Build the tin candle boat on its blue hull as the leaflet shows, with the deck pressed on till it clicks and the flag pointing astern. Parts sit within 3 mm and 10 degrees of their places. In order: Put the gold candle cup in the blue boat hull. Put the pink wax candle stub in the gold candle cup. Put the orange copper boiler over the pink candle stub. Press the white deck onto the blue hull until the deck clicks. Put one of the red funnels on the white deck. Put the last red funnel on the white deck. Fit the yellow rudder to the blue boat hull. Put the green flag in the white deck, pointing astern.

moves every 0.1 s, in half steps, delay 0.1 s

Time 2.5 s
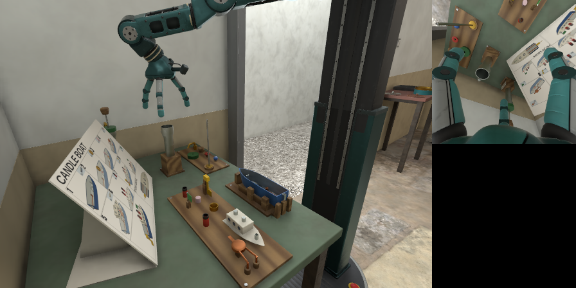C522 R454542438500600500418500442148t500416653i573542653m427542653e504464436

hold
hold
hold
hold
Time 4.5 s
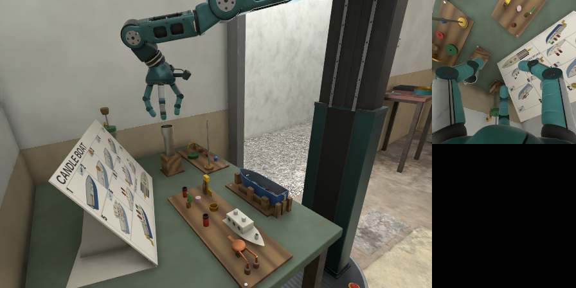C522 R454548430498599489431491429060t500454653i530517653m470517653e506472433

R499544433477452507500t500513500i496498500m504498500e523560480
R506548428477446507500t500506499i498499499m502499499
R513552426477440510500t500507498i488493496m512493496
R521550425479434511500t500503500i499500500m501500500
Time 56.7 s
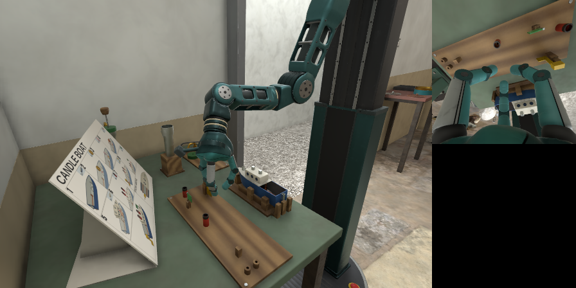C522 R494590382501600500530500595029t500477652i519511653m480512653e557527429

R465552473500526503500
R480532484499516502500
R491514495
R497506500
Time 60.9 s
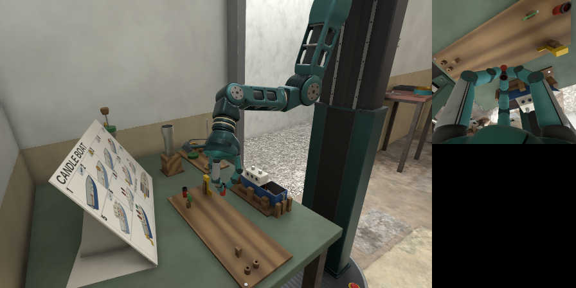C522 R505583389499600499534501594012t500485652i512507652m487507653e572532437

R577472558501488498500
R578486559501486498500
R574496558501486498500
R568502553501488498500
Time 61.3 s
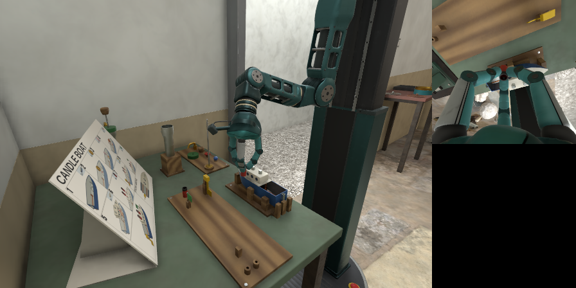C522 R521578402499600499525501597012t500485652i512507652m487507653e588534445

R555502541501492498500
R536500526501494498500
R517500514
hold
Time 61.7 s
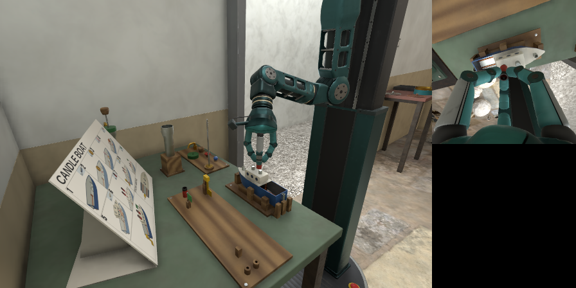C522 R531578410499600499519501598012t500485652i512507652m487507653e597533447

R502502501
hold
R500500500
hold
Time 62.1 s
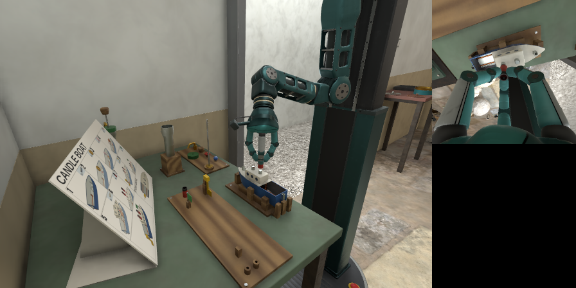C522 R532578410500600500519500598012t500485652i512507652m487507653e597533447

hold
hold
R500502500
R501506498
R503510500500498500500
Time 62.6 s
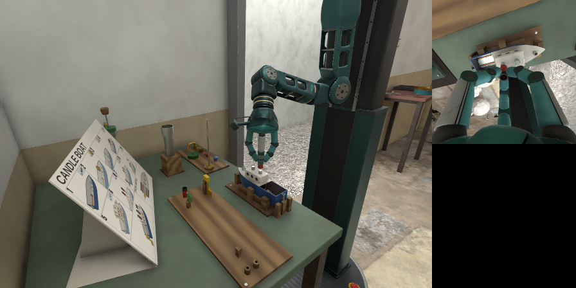C522 R532579410500600500519500598012t500485652i512507652m487507653e597533448

R503510500
R500510500
R500510500i493494496m508494495
R500510500
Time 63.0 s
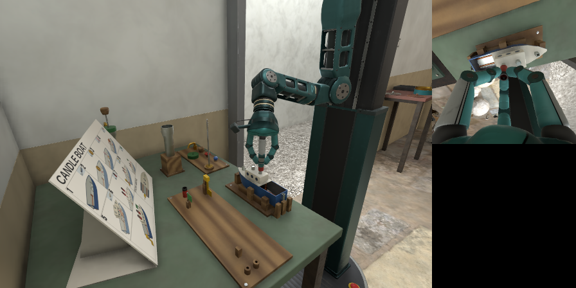C522 R532581410500600500518500598012t500485652i512507652m487507653e597533448

R500510500i493494496m508494495
R500510500i493494496m508494496
R500510500i493494496m508494496
R500508500i493494496m508494496
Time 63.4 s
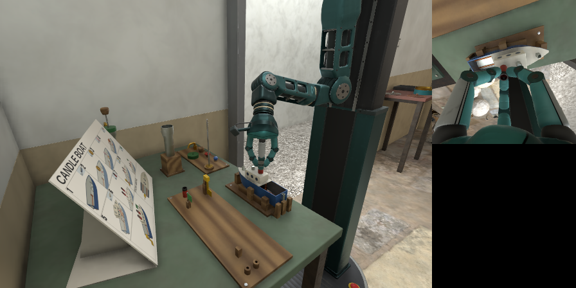C522 R532583410500600500518500598012t500485652i512507653m487507653e598533448

R500504500i493494496m508494495
Ri493494496m508494495
Ri493494496m508494495
Ri493494496m507494496
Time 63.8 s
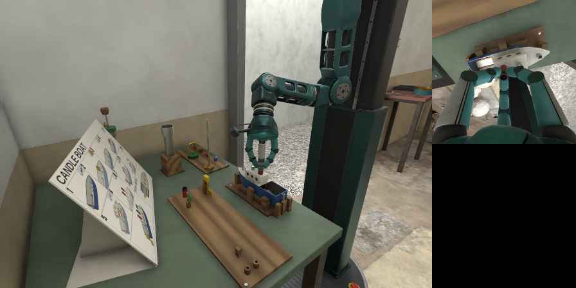C522 R532584410500600500518500598012t500485652i512507653m488507652e598533448

Rt500503499i496497498m504497498
Rt500501500i499500500m500500501
Rt500499500i501500500m499500500
Rt500498500i501501500m499501500
Rt500498499i502501499m498501499
Rt500497500i502501500m498501500
Rt500497500i503502500m497502500
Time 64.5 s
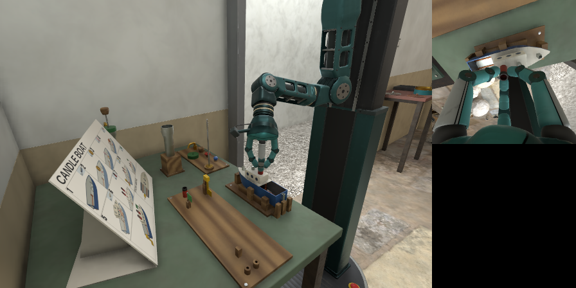C522 R532584410500600500518500598018t500482652i514508652m485509652e598533448

Ri504502500m497502500
hold
hold
R500494500
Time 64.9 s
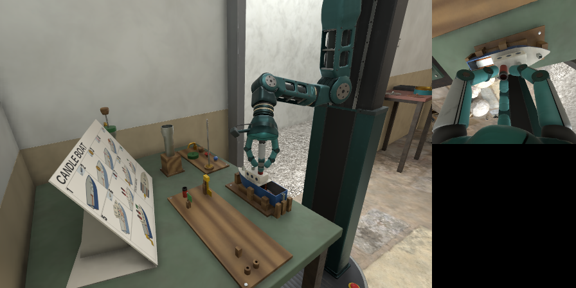C522 R532584410500600500518500598024t500480652i518510652m482510652e598533448

R500486500
R496474499
R487460500500504500500
R470462502500508500500t500497500i502501500m498501500
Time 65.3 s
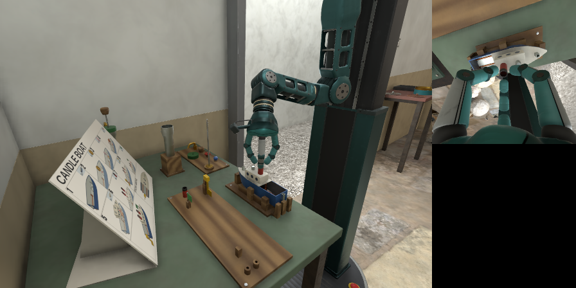C522 R531578410500600500519500598024t500480652i518510652m482510653e596533447

R446476504498512499500
R423490503498518499500
R408496504501522498500
R399502505503524500500
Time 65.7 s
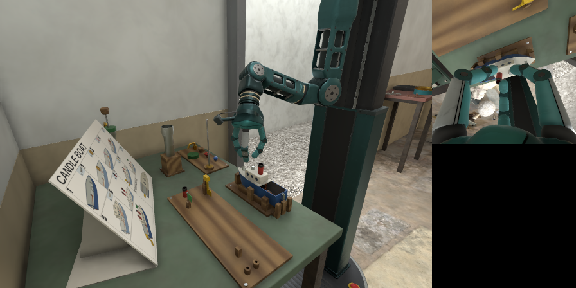C522 R516575411501600499531501595029t500477652i520511652m480511653e583534443

R397506505502524501500
R399518505499524502500
R402532504499524502500
R407548505500522503500
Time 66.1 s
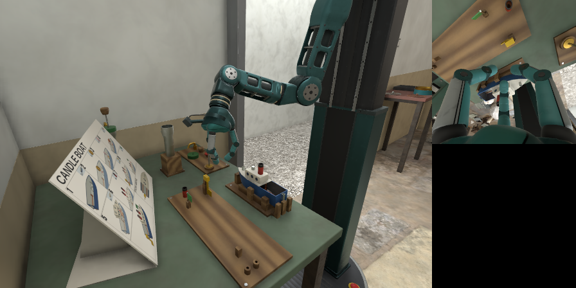C522 R494579412501600499548500588029t500477652i520511652m480511653e566531440

R411560503500520503500
R415566504499520502500
R421566504499520502500
R435554502500516503500
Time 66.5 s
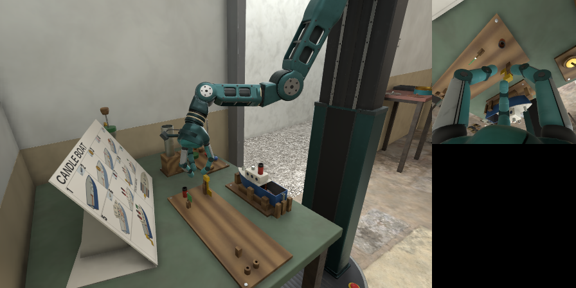C522 R476592413501600499561500580029t500477652i520511652m480511653e550525438

R456538501500510503500
R476522501500506503500
hold
hold
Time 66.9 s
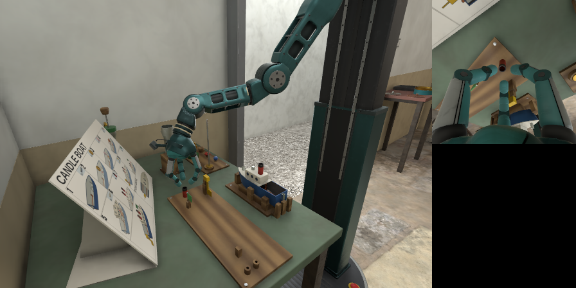C522 R469598413501600499565500576029t500477652i520511652m480511653e543521437

hold
hold
hold
hold
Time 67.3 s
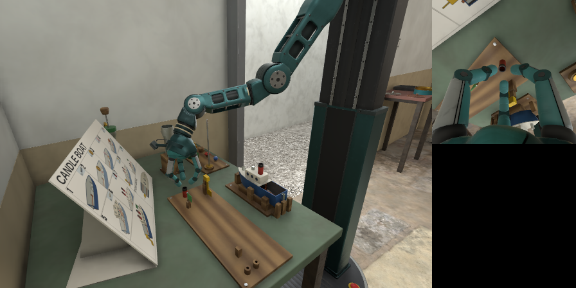C522 R469598413500600499565501576029t500477652i520511652m480511653e543521437

hold
R500510497
R501518496
R499524494
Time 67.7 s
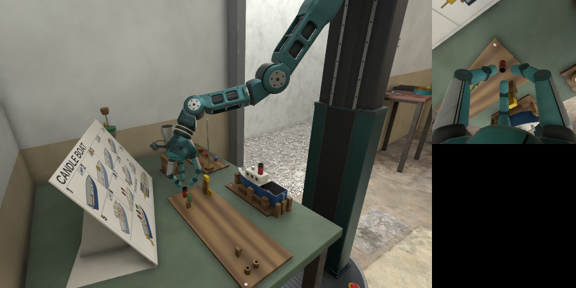C522 R469600413500600499565501576029t500477652i520511652m480511653e542520437

R498526496
R498524499
R500516500
R502510501
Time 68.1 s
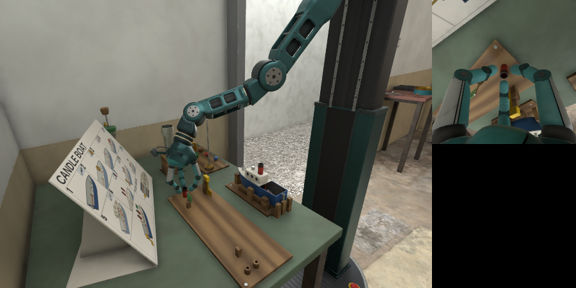C522 R469605412500600499565500576029t500477652i520511652m480511653e539518436

R500506500
hold
hold
hold
Rt500504500i496498500m505497500
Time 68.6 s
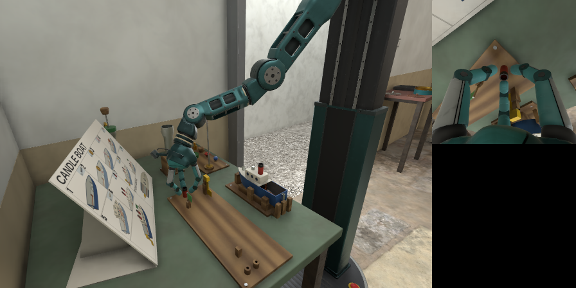C522 R469605412500600499565501576029t500477652i520511652m480511653e539518436

hold
Rt500504500i496497500
Rt500504500i495497500m505497500
Rt500504500m505497500
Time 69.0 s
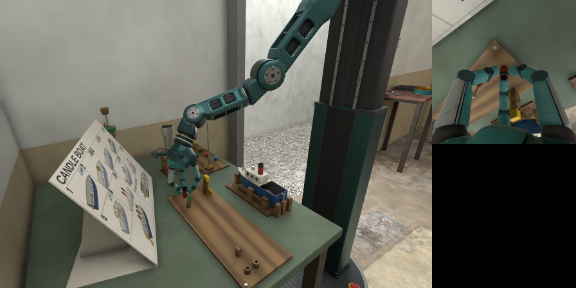C522 R469605412500600499565501576018t500482652i515509653m485508653e539518436

Rt500504500i495497500m505497500
Rt500501500i499499499m501499499
Rt500503499i495497497m505497497
Rt500506496i491495494m509495494
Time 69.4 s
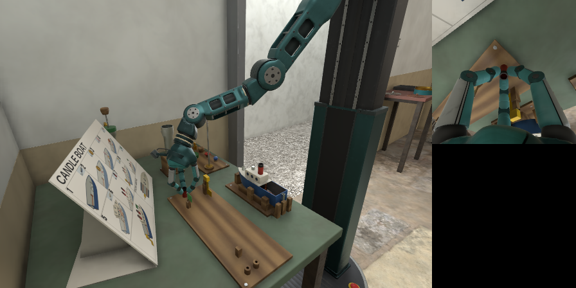C522 R469605412500600499565501576014t500484653i513508653m488507653e539518436

Rt500506497i491495496
hold
Ri493496496
R501494498
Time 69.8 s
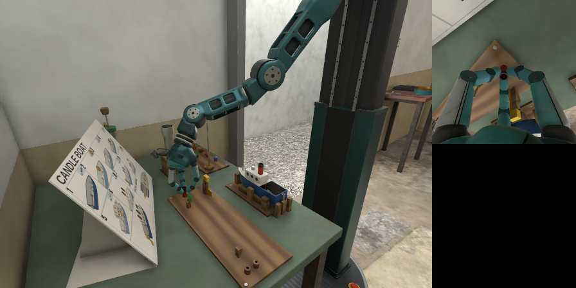C522 R469605412500600499565501576012t500484652i512507652m489507652e539518436

R503486500m507496497
R513470500500496500500
R530448504500492500500
R551434507500486500500
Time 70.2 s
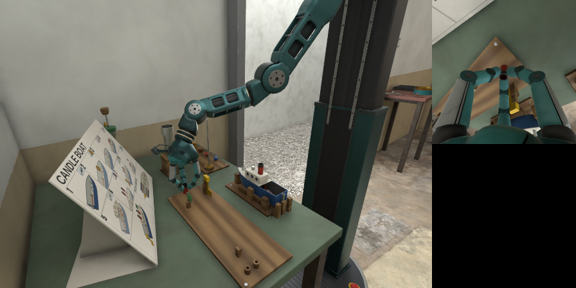C522 R472599412500600499562501578012t500484652i512507652m488507652e546523437

R571430507501482498500
R583432507501480498500
R589436509501478498500i493496497m508495496
R595446509500476497500
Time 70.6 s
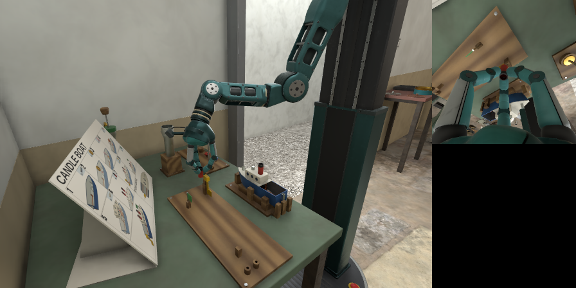C522 R489584414499600500551501586012t500484652i512507652m488507652e563530440

R598462508500474497500
R602478509500472497500
R603490508500472497500
R599498510501474498500
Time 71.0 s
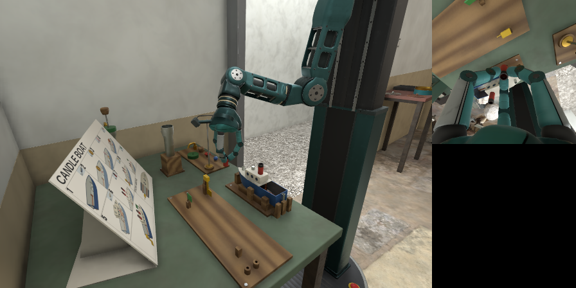C522 R510578416500600499533501594012t500484652i513507652m489507652e580534443

R591502508500476500500
R572502506498482499500
R548500504500488497500
R524500501
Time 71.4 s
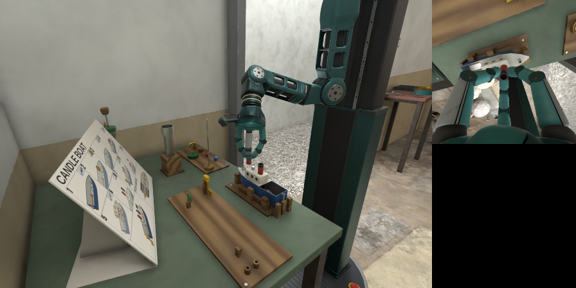C522 R526578417499600499520501598012t500484652i513507652m489507652e593534445

R508502499
hold
R500500500
R500500500500498500500
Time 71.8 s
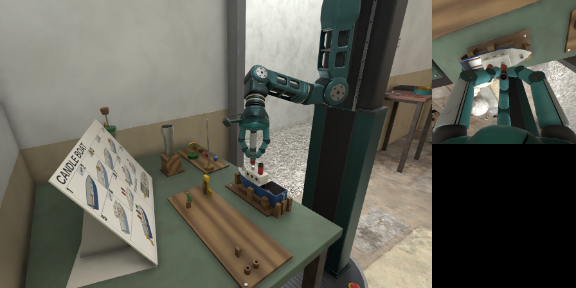C522 R527578417500600499519500598012t500484652i513507652m489507652e594534446

hold
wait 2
R500502500
R502506497
R504510495
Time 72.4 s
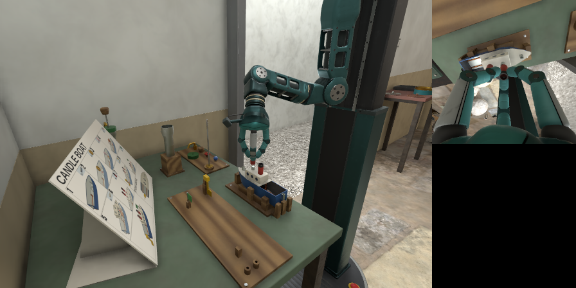C522 R527579417500600499518501598012t500484652i513507652m489507652e594534446

R504510498500498500500
R502510501
R500510500
R500510500
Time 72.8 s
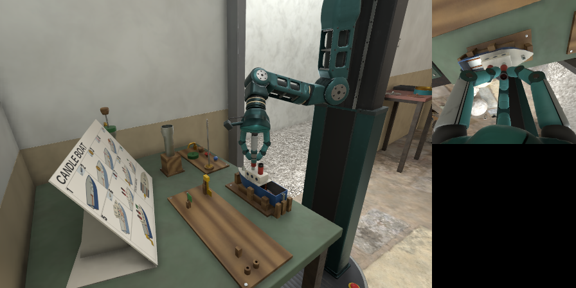C522 R527581417500600499517500599012t500484652i513507652m489507652e595534446

R500510500
R500510500
R500510500i493495497m507495496
R500508500i493495497m507495496
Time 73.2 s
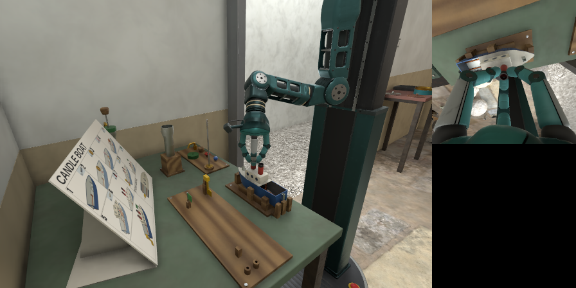C522 R527583417500600499517501599012t500484652i513507652m489507652e595534446

Rt500506497i493495496m507495496
Ri493495496m507495496
Ri494495496m507495496
Rt500505498i495495497m506495496
Rt500502499i497498498m503498498
Rt500499500i499500500m501500500
Ri501500500m499500500
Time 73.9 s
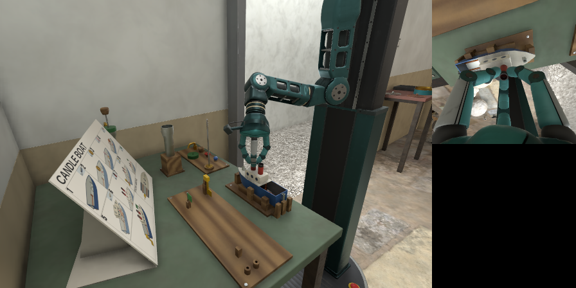C522 R527584417500600499517501599015t500483652i514508653m487507653e595534446

Rt500499500i501501500m499501500
Rt500498500i502501500m498501500
Rt500497500i502501500m497501500
Rt500497500i503501500
Rt500499500i503502500m496502500
hold
Rt500499500
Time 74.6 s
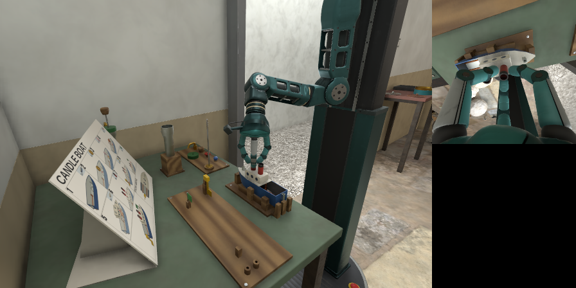C522 R527584417500600499517501599023t500480652i517510652m483510653e595534446

R500496500
R500486500
R498474499
R494462501500496500500
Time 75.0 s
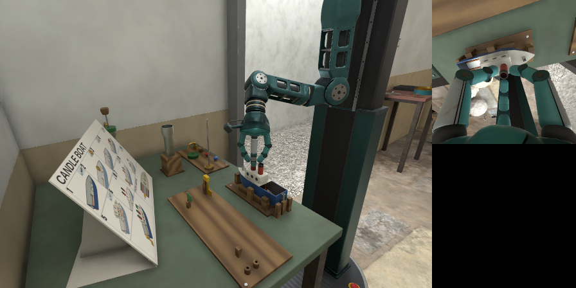C522 R527581417500600499517501598025t500479652i518510652m482510653e594534446

R483464499500490500500
R468474498500482500500
R454486497500474500500t500498501i502501500m498501500
R444496497500468500500
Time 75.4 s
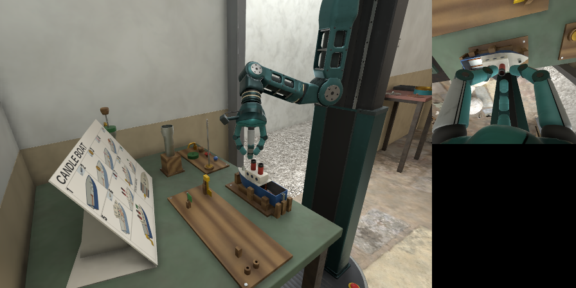C522 R521575416500600499504501600026t500479652i518510652m482510653e585534444

R440500496500466500500
R440500496500466500500
R440500496500464500500
R441504497500464500500
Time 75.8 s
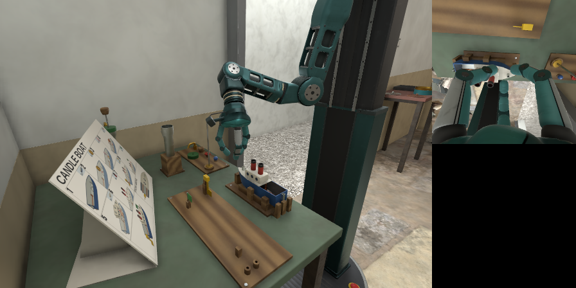C522 R508575416500600499479501598029t500477653i520511652m480511653e568532442

R440512496500464500500
R440526496500466500500
R442540495500466500500
R447550496502468501500
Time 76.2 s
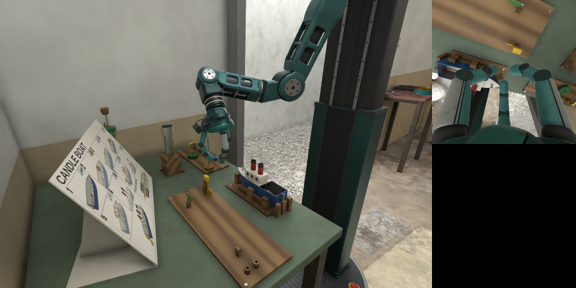C522 R495581415501600499454501589029t500477653i520511652m480511653e552526440

R457546497502474501500
R471534498500484500500
R486518499499492502500
R496506499
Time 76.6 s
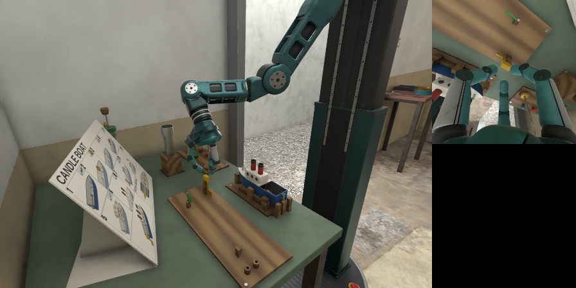C522 R489588414500600499442501582029t500477653i520511653m480511653e543521438

hold
R500500500500500500500
hold
hold
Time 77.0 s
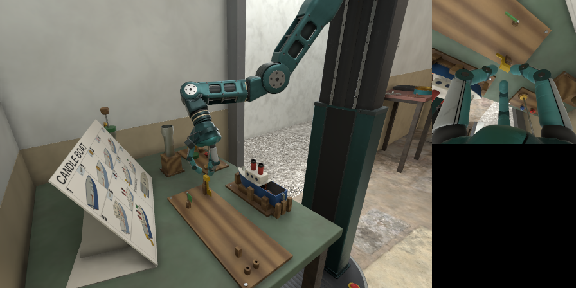C522 R488589414500600499442501581029t500477653i520511653m480511653e543521438

hold
hold
R501508498
R500516497
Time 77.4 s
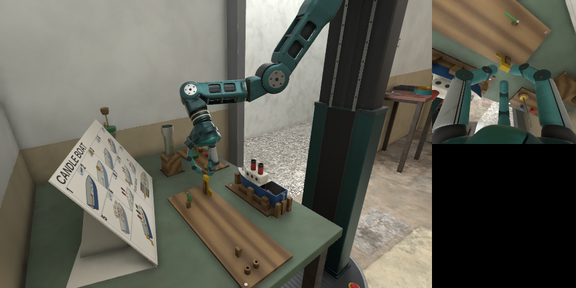C522 R488589414500600499442501581029t500477653i520511652m480511653e543521438

R500522497
R500526497500502500500
R500524497
R498516499
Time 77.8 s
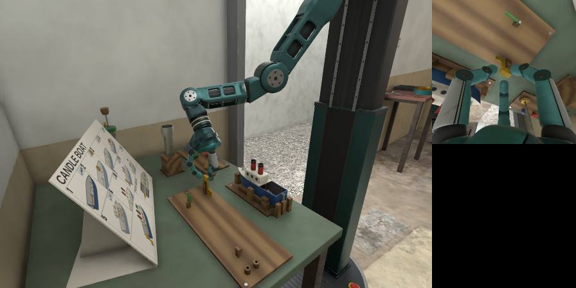C522 R488594413500600500443501582029t500477653i520511653m480511653e541520438

R500510500
hold
R500502500
Rt500504500i498499500m503498500
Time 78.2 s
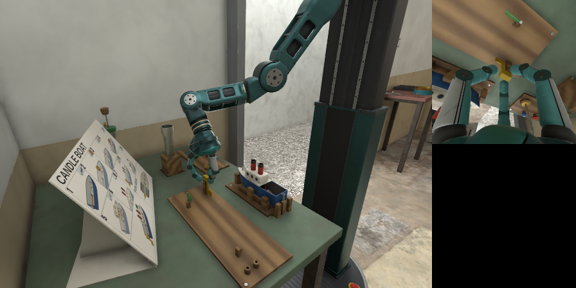C522 R488596413500600499443501582029t500477653i520511652m480511653e541520438

Rt500506500i496497500m505497500
Rt500506500
Rt500506500i495497500m505497500
Rt500506500i495497500m505497500
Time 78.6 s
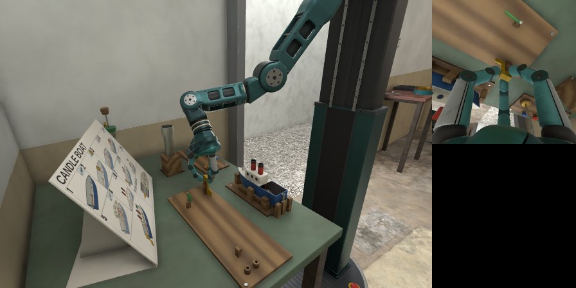C522 R488596413500600499443501582017t500484653i516509653m485509653e541520438

Rt500506500i495497500m505497500
Rt500501499i495497499m501499499
Rt500505497i495497497m506497497
Rt500511494i489493493m513493492
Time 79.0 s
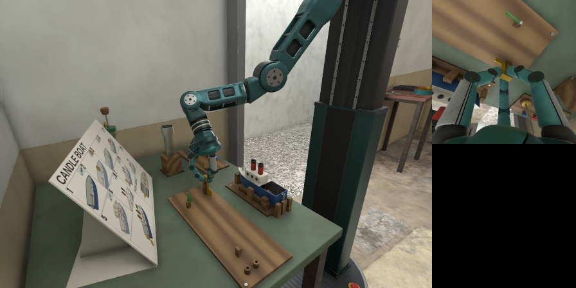C522 R488596413500600499443501582012t500487653i512507653m487508653e541520438

Rt500513494i487492492m516491491
hold
Ri486492492m515491491
R499498502t500512494i484491490m517490490
